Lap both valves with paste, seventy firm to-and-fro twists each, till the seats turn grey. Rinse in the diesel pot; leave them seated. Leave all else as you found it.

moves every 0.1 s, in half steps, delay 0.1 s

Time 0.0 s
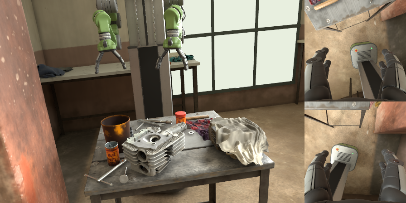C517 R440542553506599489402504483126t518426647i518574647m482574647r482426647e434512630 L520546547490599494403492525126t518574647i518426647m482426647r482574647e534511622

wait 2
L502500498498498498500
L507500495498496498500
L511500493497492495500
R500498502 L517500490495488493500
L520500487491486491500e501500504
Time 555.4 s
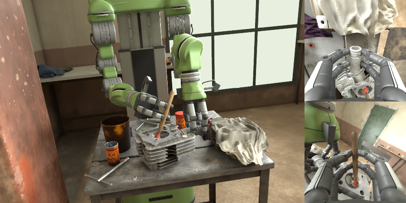C517 R504557414560503420429455446007t518488646i518511646m482511645r482488645e443564537 L529577422504598483511482402022t519520646i518481646m482480646r482520646e530540506

R494502497513468508500
R494502497515464508500
R494502497515464508500t500526485m500467479r500536477
R494502497515464510500
R496502497515462510500
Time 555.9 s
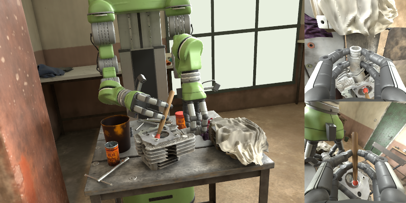C517 R504557414578514439448458425007t518488646i518511646m482511645r482488645e442561527 L529577422504598482511482402022t519520646i518481646m482480646r482520646e530540506

R496502497517462508500
R496502497517464510500
R497502495515464510500
R497502495515462510500
R497502495515464510500
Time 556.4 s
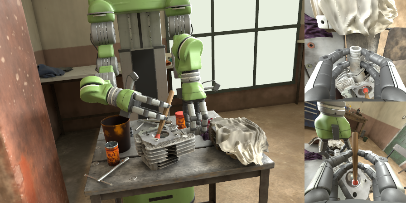C517 R504557414591526467477465409007t518488646i518511646m482511645r482488645e440550509 L529577422504598482511482402022t519520646i518481646m482480646r482520646e530541506

R497502495515464510500
R498502498513468508500
R498504502504494503500
R499504506492520497500
R499506508487532494500
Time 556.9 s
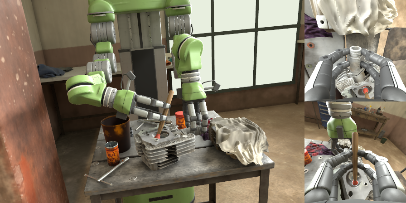C517 R504557413594534498507476403007t518488646i518512646m482511645r482488645e440537493 L529577422504598482511482402022t519520646i518481646m482480646r482520646e530540506

R499506508485536494500
R501506508485538492500
R501506506485538492500
R501506506485536492500
R501506506485536492500
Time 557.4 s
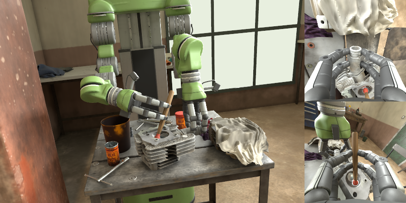C517 R504557414589525463473464411007t518488646i518512646m482511645r482488645e441553513 L529577422504598483511482402022t519520646i518481646m482480646r482520646e530540506

R501506506485538492500e507532570
R503506505485538492500
R503506505485536492500
R501506504485536490500
R501506504485538490500
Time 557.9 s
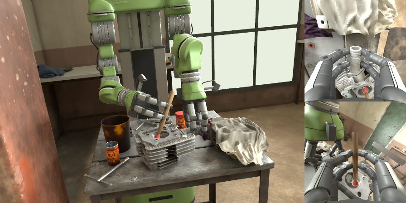C517 R504557414575513435445457428007t518488646i518512646m482511645r482488645e442561531 L529577422504598483511482402022t519520646i518481646m482480646r482520646e530540506

R501506504485536492500
R501506504491522495500
hold
hold
R496502499505486505500
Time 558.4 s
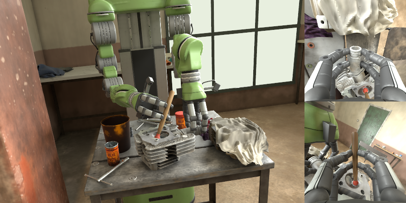C517 R504557414556500417426455450007t518488646i518511646m482511645r482488645e443563538 L529577422504598482511482402022t519520646i518481646m482480646r482520646e530540506

R496502499513472508500
R494502497515466508500
R494502497515464508500
R494502497515462508500
R494502497515462510500
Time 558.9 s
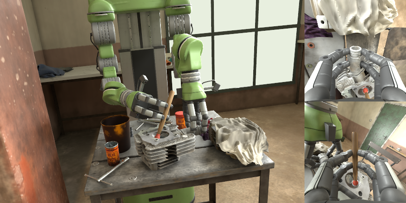C517 R504557414573511433443457430007t518488646i518511646m482511645r482488645e442562531 L529577422504598482511482402022t519520646i518481646m482480646r482520646e530540506

R494502497515464510500
R496502497515464510500
R497502495517462510500
R497502495517462510500
R497502495515464510500
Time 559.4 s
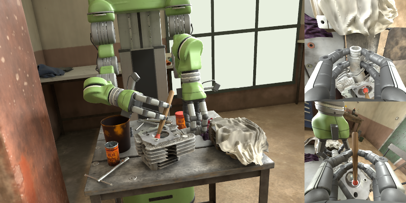C517 R504557414590524464474464410007t518488646i518512646m482511645r482488645e440552513 L529577422504598482511482402022t519520646i518481646m482480646r482520646e530540506

R497502495515464510500
R497502495515464510500
R496502497513468508500
R498504502504494503500
R499504506492520497500
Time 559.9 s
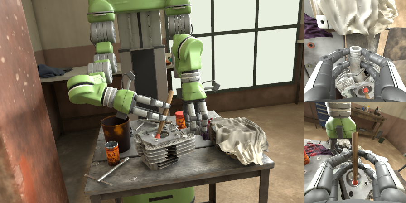C517 R504557413594534498506476403007t518488646i518512646m482511645r482488645e440536492 L529577422504598482511482402022t519520646i518481646m482480646r482520646e530540506

R499506508487534494500
R499506508485536494500
R501506508485536494500
R501506506485536492500
R501506506485536492500
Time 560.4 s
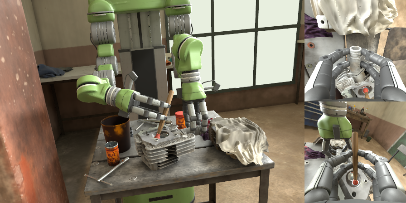C517 R504557414591527470480466408007t518489646i518512646m482511645r482488645e440550509 L529577422504598483511482402022t519520646i518481646m482480646r482520646e530540506

R501506506485538492500
R501506506485538492500
R501506504485536492500
R501506504485538490500
R501506504485538490500
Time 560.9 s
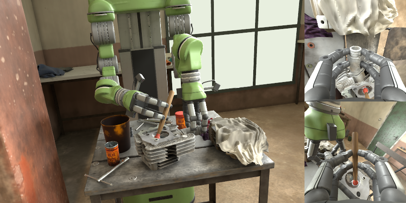C517 R504557414577514438448458426007t518489646i518512646m482511645r482488645e442560528 L529577422504598483511482402022t519520646i518481646m482480646r482520646e530540506

R503506505485536492500
R503506505487532494500
R500504502496508499500
R496502499507482505500
R494502497513468506500
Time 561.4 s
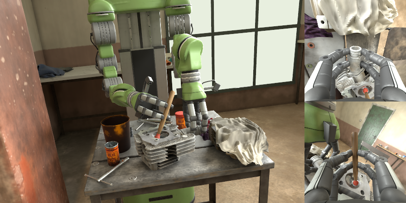C517 R504557414560503420430454445007t518488646i518512646m482511645r482488645e443563537 L529577422504598482511482402022t519520646i518481646m482480646r482520646e530540506

R494502497515464508500
R494502497515464510500
R494502497515462510500
R494502497515462508500
R494502497515464508500
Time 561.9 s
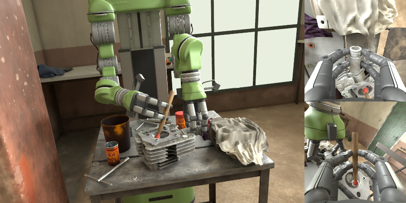C517 R504557414581517444454459421007t518489646i518512646m482511645r482488645e441559524 L529577422504598482511482402022t519520646i518481646m482480646r482520646e530540506

R496502497517464510500m500467480
R497502495515464510500
R497502495515462510500
R497502495515462510500
R497502495515464510500
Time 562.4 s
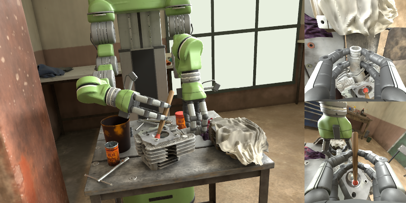C517 R504557414593529478487469406007t518489646i518512646m482511645r482488645e440547504 L529577422504598482511482402022t519520646i518481646m482480646r482520646e530540506

R498502498513468510500
R498504500503494505500
R499504504492520497500 Li499519493m499519493r499483495
R499506510487534494500
R499506508485536494500
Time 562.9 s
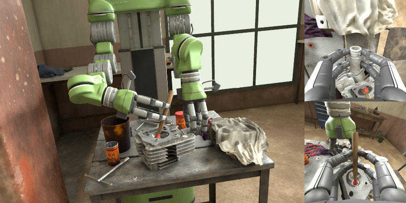C517 R504557413594533491500474404007t519489646i518512646m482511645r482488645e440540496 L529577422504598483511482402022t519520646i518481646m482480646r482520646e530540506

R501506506485536492500
R501506506485536492500 Li499518493m499517493r499483494
R501506506485538492500
R501506506485538492500e506534574 Lt500488495i499517493r499484494e500502498
R501506506485536492500
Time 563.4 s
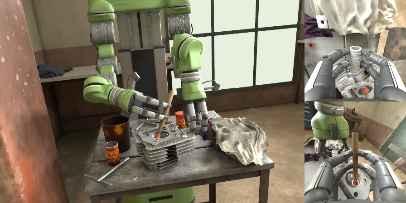C517 R504557414587522456466462414007t518489646i518512646m482511645r482488645e441554517 L528577422504598482511482402022t519520646i518482646m482481646r482520646e530540506

R501506506485536492500 Li499517494m499516494r499484494
R501506504485538492500
R503506505483538492500 Lt500487495i499518493m499518493r499482493
R503506505483538492500
R501506504485534492500
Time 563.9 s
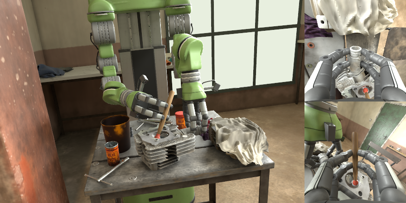C517 R504557414571510430440456433007t518489646i518512646m482511645r482488645e442561534 L529577422504598482511482402022t518520646i518482646m482481646r482520646e530541506

R499504504491522495500
R499504504
hold
R500504502500502500500
hold
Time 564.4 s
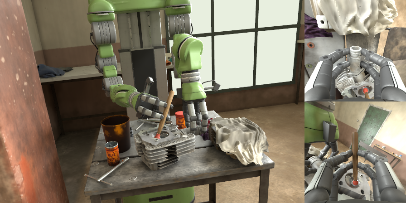C517 R504557414556500417426454450007t518489646i518512646m482511645r482488645e443563539 L529577422504598482511482402022t518520646i518482646m482481646r482520646e530540506

hold
R496502499508486503500
R494502497513470508500
R494502497515464510500
R494502497515464510500
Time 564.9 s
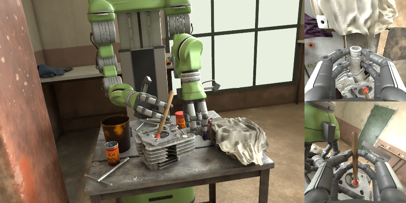C517 R504557414564505423433455441007t518489646i518512646m482511645r482488645e443562536 L529577422504598482511482402022t518520646i518482646m482481646r482520646e530541506

R494502497515464508500
R494502497515464508500
R496502497515462510500
R496502497515462510500
R496502497517464510500
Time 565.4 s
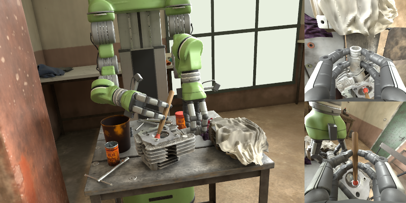C517 R504557414585519450460460417007t518489646i518512646m482511645r482488645e441556521 L529577422504598482511482402022t518520646i518482646m482481646r482520646e530541506

R497502495517464510500
R497502495515462510500
R497502495515462510500
R497502495515464510500
R498502498513468510500
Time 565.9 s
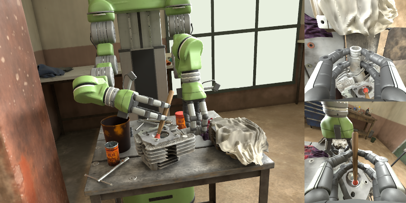C517 R504557413594531485494471404007t518489646i518512646m482511645r482488645e440542500 L529577422504598482511482402022t518520646i518482646m482481646r482520646e530541506

R498504502503494505500
R499504506492520497500
R499506508487532494500
R499506508485536492500
R501506508485538492500
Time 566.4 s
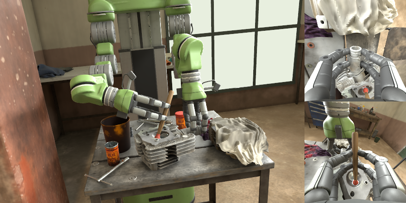C517 R504557413594531484493471405007t519489646i518512646m482511646r482488645e440542501 L529577422504598482511482402022t518520646i518482646m482481646r482520646e530541506

R501506506485538492500
R501506506485536492500
R501506506485536492500
R501506506485538492500
R503506505485538492500
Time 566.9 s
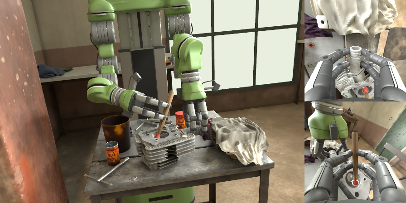C517 R504557414584520450460461417007t518489646i518512646m482511645r482488645e441556521 L529577422504598482511482402022t518520646i518482646m482481646r482520646e530541506

R503506505485536492500
R501506504485536492500
R501506504485538492500
R501506504485534492500
R500504502496508497500
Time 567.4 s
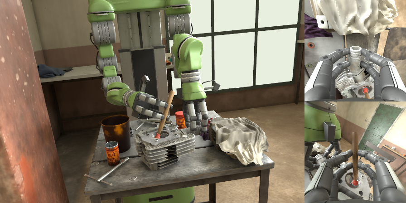C517 R504557414566507426435456438007t518489646i518512646m482511645r482488645e443562536 L529577422504598482511482402022t518520646i518482646m482481646r482520646e530540506

R496502499507480505500
R494502499513468508500
R494502497515464508500
R494502497515462508500
R494502497515464510500
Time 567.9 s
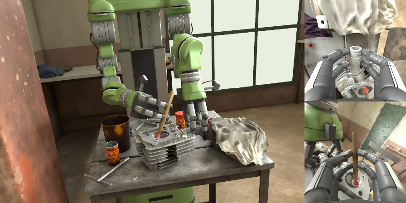C517 R504557414574511433443457430007t518489646i518512646m482511645r482488645e442561531 L529577422504598482511482402022t518520646i518482646m482481646r482520646e530541506

R496502497515464510500
R496502497517462510500
R497502495517462510500 Li499519493m499518493r499481493
R497502495515464510500
R496502497515464510500
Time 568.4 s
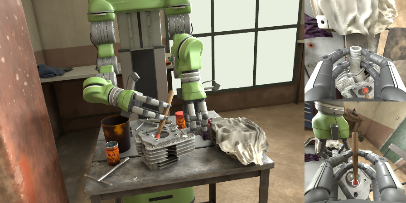C517 R504557414590525464474465410007t518489646i518512646m482511645r482488645e440551513 L529577422504598482511482402022t518520646i518482646m482481646r482520646e530541506

R497502495515464510500
R497502495515464510500
R498502498513468508500
R498504500502492502500
R499504506492520499500
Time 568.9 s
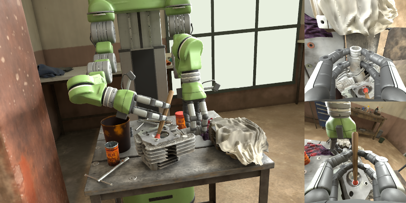C517 R504557413594534498506476403007t518489646i518512646m482511645r482488645e440535492 L529577422504598482511482402022t518520646i518482646m482481646r482520646e530541506

R499506510487534494500
R499506508485536492500
R501506506485536492500
R501506506485536492500
R501506506485538492500
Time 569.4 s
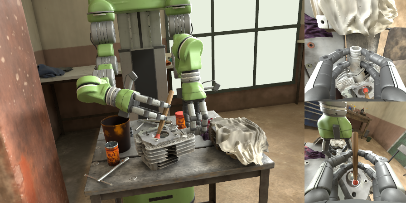C517 R504557414591527470480466408007t519489646i518512646m482511646r482488645e440549509 L529577422504598482511482402022t518520646i518482646m482481646r482520646e530541506

R501506506485538492500
R501506506485536492500
R503506505485536492500 Li499518493m499518494r499481493
R503506505485538492500
R501506504485538492500
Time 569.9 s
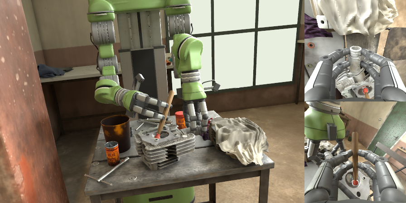C517 R504557414579515441451458423007t518489646i518512646m482511646r482488645e442559528 L529577422504598482511482402022t518520646i518482646m482481646r482520646e530540506

R501506504485538492500
R501506504485534492500
R501506504489522494500 Li499518493m499517493r499482493
hold
hold
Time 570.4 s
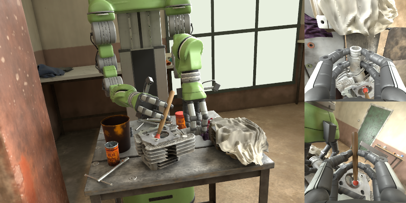C517 R504557414557500418427454449007t518489646i518512646m482511646r482488645e443563538 L529577422504598482511482402022t518520646i518482646m482481646r482520646e530540506

hold
R496502499508486503500
R494502497513470508500
R494502497515464508500
R494502497515464508500
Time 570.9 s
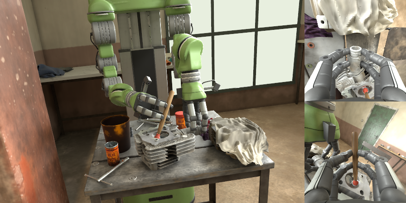C517 R504557414564505424433455441007t518489646i518512646m482511645r482488645e443562536 L529577422504598482511482402022t518520646i518482646m482481646r482520646e530540506

R494502497515464510500
R496502497515464510500 Li499518493m499518493r499481492
R496502497515462510500
R496502497515462510500
R497502495515464510500
